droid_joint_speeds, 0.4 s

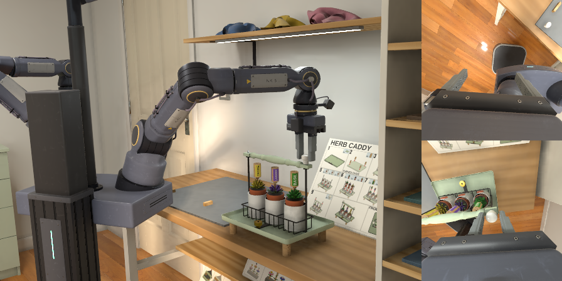R joints -47 -41 -89 69 -54 89 -25, 74 -707 284, 1 0 -100, -55 -83 0, 35. L joints -34 -27 -18 127 -27 87 22, 220 268 338, 0 0 -100, 0 -100 0, 110. Torso joints 555. Base. Camera -1239 -980 564, 90 39 -17, 39 -92 -4

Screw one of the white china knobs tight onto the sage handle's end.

[-0.03, -0.18, 0.26, -0.01, -0.27, 0.18, -2.11, 0.68, 0.00, 0.00, 0.00, 0.00, 0.00, 0.00, 0.00, 0.00, 0.000, 0.000, 0.000, 0.000]
